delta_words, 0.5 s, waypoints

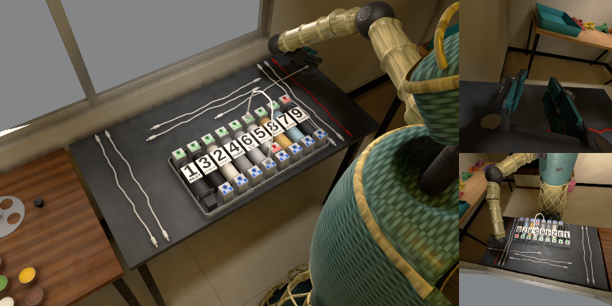R 404 1165 1350, 80 54 27, 32 0 -95, 42. Base. Camera 1295, 1 82 58, 100 -2 0

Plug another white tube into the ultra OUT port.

R left 8 down 41 away 78 tipaway 5 ccw 18 tipright 9 open 3 B500500500
